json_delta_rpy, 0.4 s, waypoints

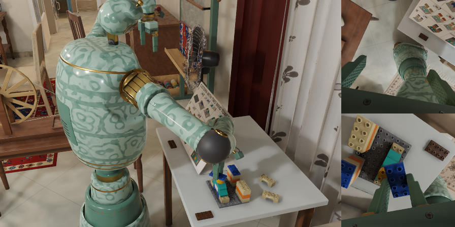R 331 -357 125, -1 0 -100, -91 -42 1, 31. L 352 225 484, 1 2 -100, 1 -100 -2, 110. Base. Camera -320 -1088 932, 45 75 -49, 85 -52 -1

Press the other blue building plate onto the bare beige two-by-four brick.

{"right": {"position": {"x": 67.3, "y": -43.4, "z": -11.1}, "rotation": {"roll": -0.4, "pitch": -0.3, "yaw": -33.6}, "grip": 0.00}, "left": {"position": {"x": 0.1, "y": 0.1, "z": 0.0}}, "base": {"forward": -0.3, "left": -0.1, "turn_left": 0.0}}
